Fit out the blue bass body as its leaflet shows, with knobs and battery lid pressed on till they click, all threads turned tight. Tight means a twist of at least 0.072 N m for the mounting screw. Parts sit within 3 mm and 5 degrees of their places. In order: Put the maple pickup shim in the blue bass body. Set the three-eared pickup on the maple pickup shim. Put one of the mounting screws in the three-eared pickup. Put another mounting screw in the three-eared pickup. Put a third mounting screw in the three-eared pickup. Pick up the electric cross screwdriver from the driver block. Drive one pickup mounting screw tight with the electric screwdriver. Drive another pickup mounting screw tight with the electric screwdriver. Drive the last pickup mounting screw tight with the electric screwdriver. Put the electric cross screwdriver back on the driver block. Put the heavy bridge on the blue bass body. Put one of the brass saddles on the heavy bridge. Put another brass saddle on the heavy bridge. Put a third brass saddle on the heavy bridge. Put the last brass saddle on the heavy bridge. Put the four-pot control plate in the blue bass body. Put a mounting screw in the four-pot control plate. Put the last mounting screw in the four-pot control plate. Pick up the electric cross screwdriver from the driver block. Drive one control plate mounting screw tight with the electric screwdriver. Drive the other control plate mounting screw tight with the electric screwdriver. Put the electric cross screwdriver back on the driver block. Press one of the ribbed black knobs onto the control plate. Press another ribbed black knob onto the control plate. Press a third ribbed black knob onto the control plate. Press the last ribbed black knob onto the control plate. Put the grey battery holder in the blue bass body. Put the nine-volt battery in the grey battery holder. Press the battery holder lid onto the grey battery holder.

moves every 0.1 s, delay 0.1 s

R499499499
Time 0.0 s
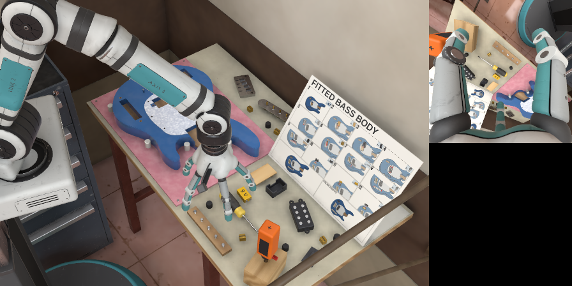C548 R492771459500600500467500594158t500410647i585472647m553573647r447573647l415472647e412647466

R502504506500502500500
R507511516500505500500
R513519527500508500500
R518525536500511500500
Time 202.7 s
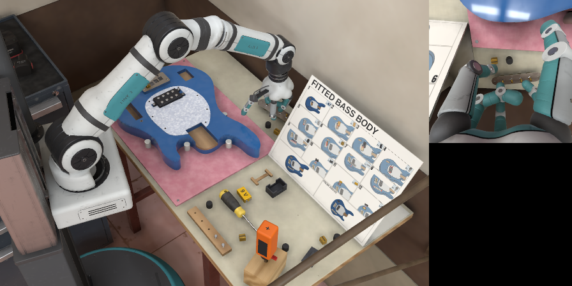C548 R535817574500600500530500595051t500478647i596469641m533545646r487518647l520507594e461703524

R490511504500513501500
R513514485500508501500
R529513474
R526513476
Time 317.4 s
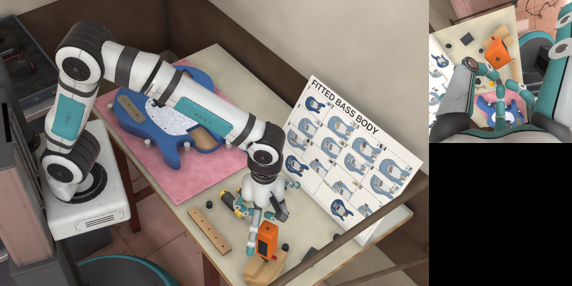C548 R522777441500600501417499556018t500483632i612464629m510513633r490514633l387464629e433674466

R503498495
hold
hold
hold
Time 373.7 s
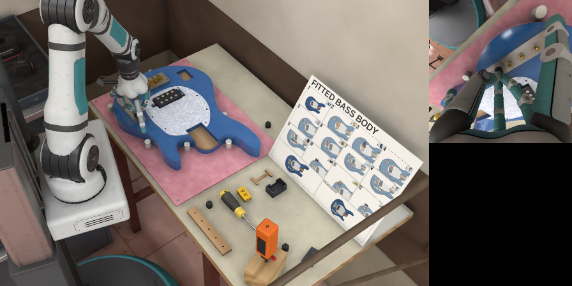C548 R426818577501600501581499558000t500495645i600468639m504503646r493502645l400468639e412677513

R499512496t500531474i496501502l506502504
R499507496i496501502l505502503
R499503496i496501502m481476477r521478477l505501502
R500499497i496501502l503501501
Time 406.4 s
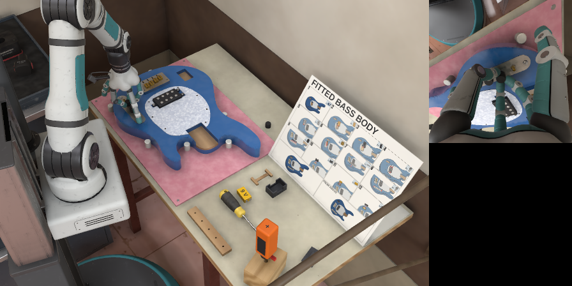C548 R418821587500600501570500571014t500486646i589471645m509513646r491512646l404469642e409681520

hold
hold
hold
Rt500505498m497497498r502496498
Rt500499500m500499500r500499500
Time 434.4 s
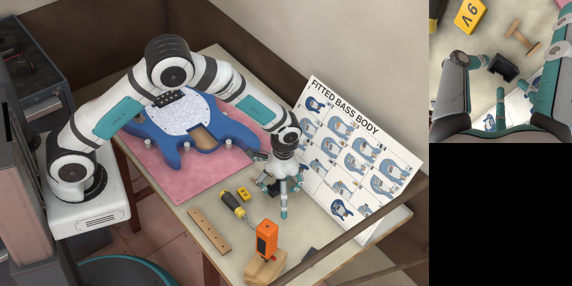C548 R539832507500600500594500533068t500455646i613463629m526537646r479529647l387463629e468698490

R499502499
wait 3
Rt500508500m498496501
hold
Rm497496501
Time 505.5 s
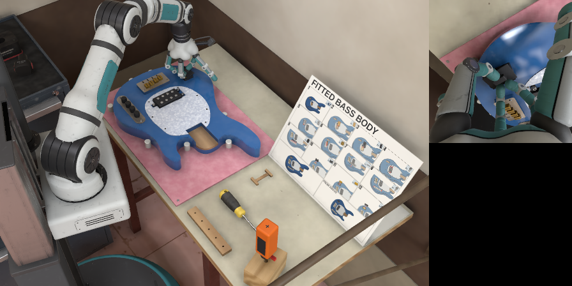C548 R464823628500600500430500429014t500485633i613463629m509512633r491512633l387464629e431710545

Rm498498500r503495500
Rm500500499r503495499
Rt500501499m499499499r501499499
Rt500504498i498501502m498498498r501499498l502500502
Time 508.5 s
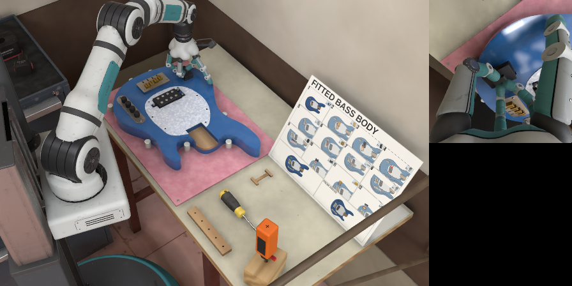C548 R463823628495600499424496435011t500484632i602467638m507510632r493509633l399467638e432712545

hold
R499499499
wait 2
R499502499
R499505499
R499507498
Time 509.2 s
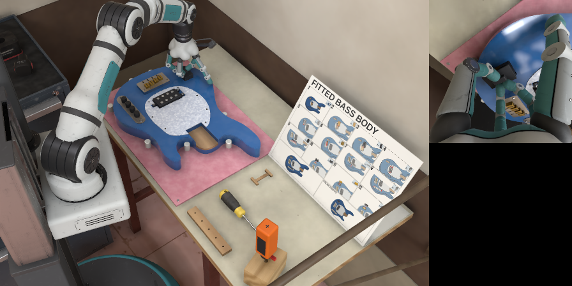C548 R463824628496600499424496435011t500485632i602467638m507511632r493509632l399467638e432712545

R499510498
R500512498
R499514498m499498500
R499514498
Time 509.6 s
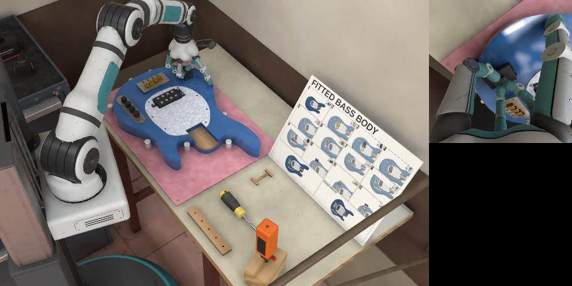C548 R463824628496600500424496435011t500485631i602467638m507511631r493510632l399467638e432713546

R499515498
hold
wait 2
R499511498
R499507498
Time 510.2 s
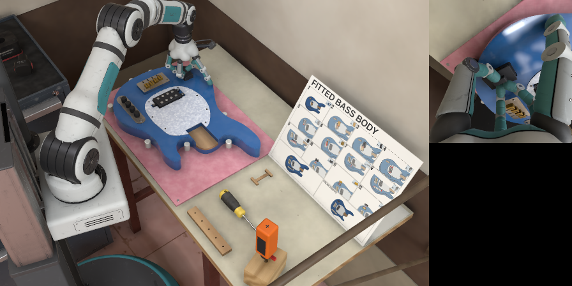C548 R463824628496600499424497435011t500485630i602467638m507511631r493510631l399467638e432713546

R499503498
R499500498
R499499498
R500498498
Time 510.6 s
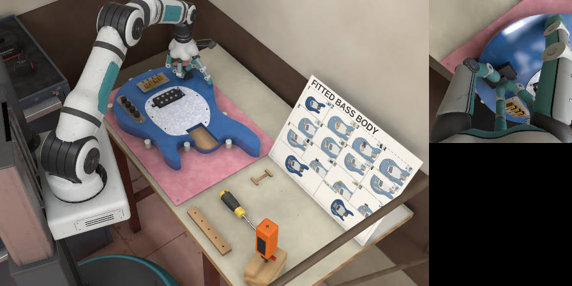C548 R463824628495600499424496435011t500485632i602467638m507511633r493510633l399467638e432712546

hold
hold
Rr502498498
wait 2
R499499499m500499499r501499499
Rt500500499m499500500r500500501
Rt500499500m500501500r500501500
Rm501501500r499501500
Rt500499500m501501500
Rt500498500m501501500r499502500
Rt500494500i501500500m503504500r497504500l499500500
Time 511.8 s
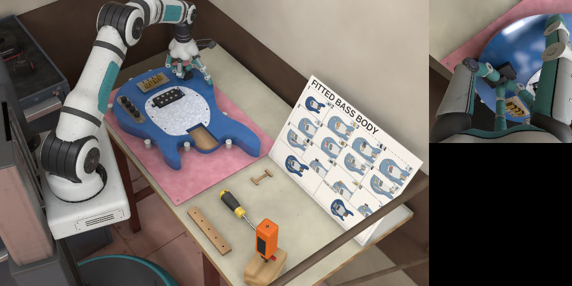C548 R463824628495600499425496435015t500483632i602467638m508512633r492511633l399467638e432712545

Rt500489501i506498496m506507500r494509500l494498496
Rt500485502i508498494m507509500r492510500l492497494
Rt500483501i506498495m508510500r492511500l492497493
Rt500481506i504498496m508510503r492510503l494498495
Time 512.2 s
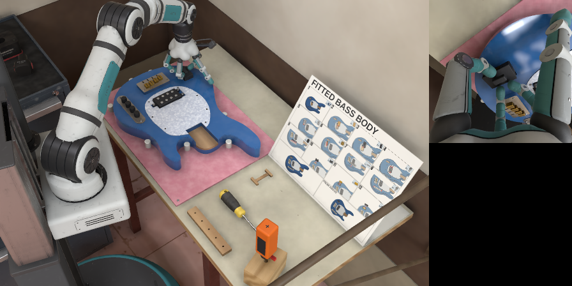C548 R463824628495600499425496435039t500468633i609465633m515521632r485521633l392465633e432712545

Rt500491508i504499496m507510507r493510507l496499496
Rt500494511i503499497m507510510r493510510
Rt500495509m507510511r495507509
Rt500492505m507509507r493509507l496499496
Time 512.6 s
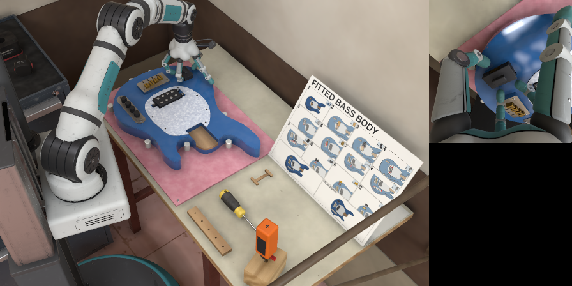C548 R463823628495600499424496435067t500458644i610464632m524533643r476533643l391465633e432712545

Rt500488503i504499496m506509504r493509504l496499496
Rt500483501m506509501r493510502
Rt500481500m506508501r494509501l496498496
Rt500483499m504505500l496498496
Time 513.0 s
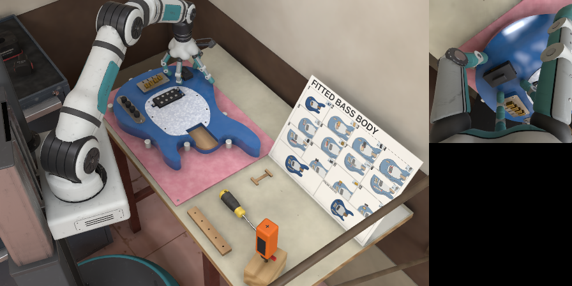C548 R463823628496600499425496435097t500440646i610464632m532544647r468544647l390464632e432712545

Rt500494500i502499497r498503500
Rt500504501m502503500
R499499498t500507501m503503500
Ri502499498
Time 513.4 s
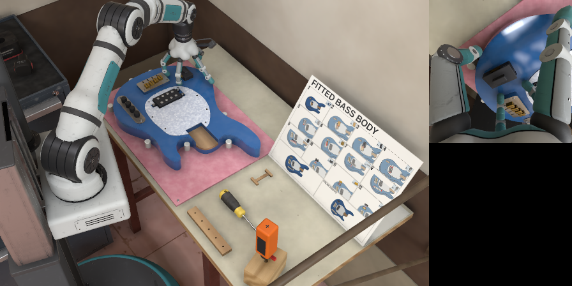C548 R463823628495600498425495435099t500440646i609465633m533545646r467546647l388463630e432712545

Ri502499498m502503501
R500498498
Rt500502501i504499496
R499497499m500499500
R499497499i503499498
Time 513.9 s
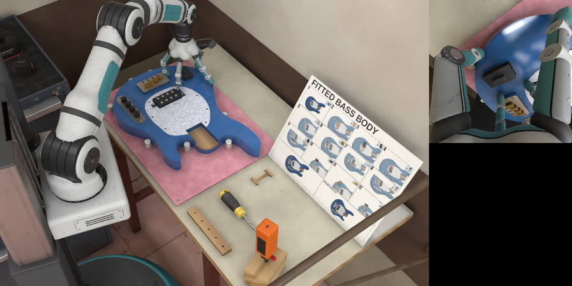C548 R463823628495600499425496435100t500442647i609465633m535548647r467546647l388463630e432712545

R499492499m499498500
R500483499i504499496
R496475496i503499497m499499500
R490471490500500499500
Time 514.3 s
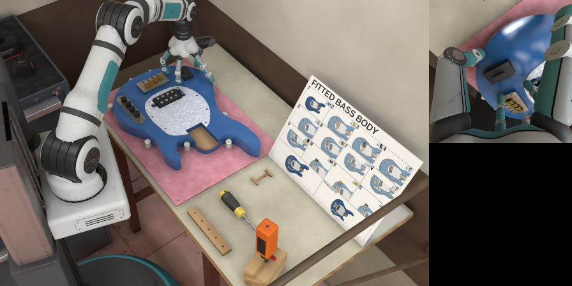C548 R462817628495600499424496435098t500443647i612464630m534546647r467546647l388463630e431708543

R480474482
R471480474500500499500
R465484468501500499500
R463485467501500499500
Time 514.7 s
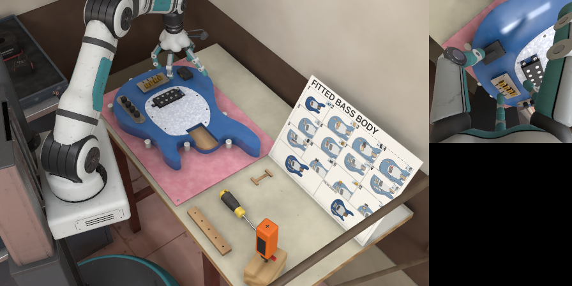C548 R453809619497600499425497434098t500443647i613464629m534546647r467546647l388463630e424694534

R463485467500500499500
R464486467499500499500
R468488471500500499500
R475490477500500499500
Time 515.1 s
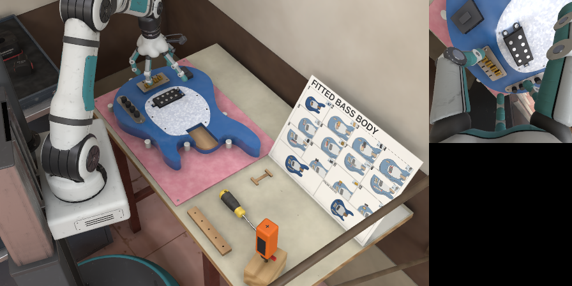C548 R436802604500600500424500435098t500443647i613464629m534546647r467546647l388463630e415683521

R484493485
R493496493
R498499498
hold
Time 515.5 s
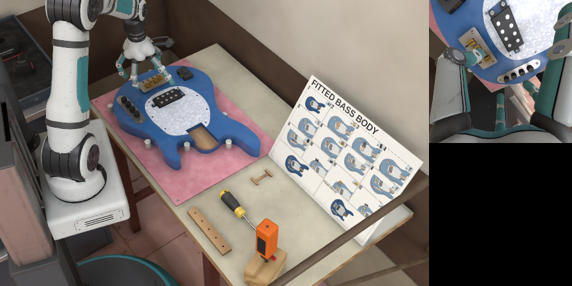C548 R431801600500600500424500435098t500443647i613464629m534546647r467546647l388463630e413680518

hold
hold
hold
hold
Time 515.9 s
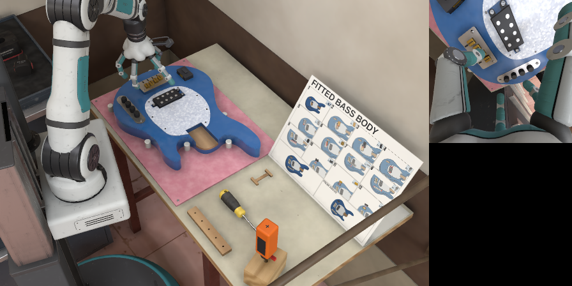C548 R431801600500600500424500435098t500443647i613464629m534546647r467546647l388463630e413680518

hold
hold
hold
hold
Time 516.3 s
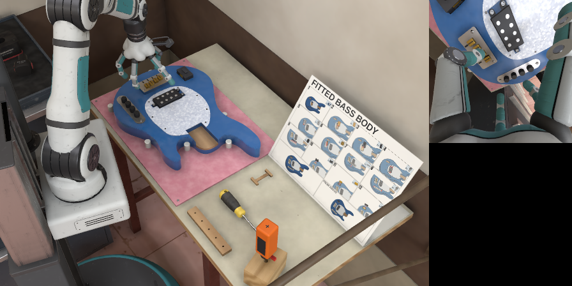C548 R431801600500600500424500435098t500443647i613464629m534546647r467546647l388463630e413680518

done
